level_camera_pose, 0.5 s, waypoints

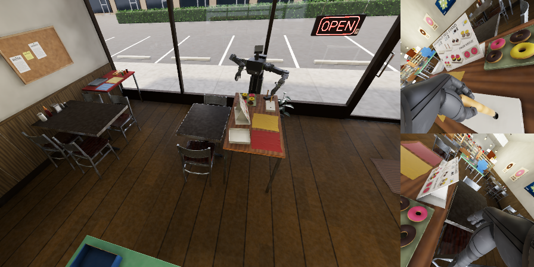R 505 1094 2402, 0 100 0, -60 0 -80, 81, tips 13 -10 103, 18 89 104, 3 90 105, -11 90 102, -24 88 86. L 949 1233 2130, -1 100 0, 86 0 51, 12, tips 13 -24 105, 21 -49 105, 5 -48 105, -9 -36 48, -18 -35 44. Base. Camera 1401, -4 67 75, 100 6 0
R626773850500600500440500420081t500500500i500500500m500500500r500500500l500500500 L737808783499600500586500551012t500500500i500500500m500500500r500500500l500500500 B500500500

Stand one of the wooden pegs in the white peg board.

R626774850500600500440500420081 L737810782501600500586499551000t501492498i499505498m500502499
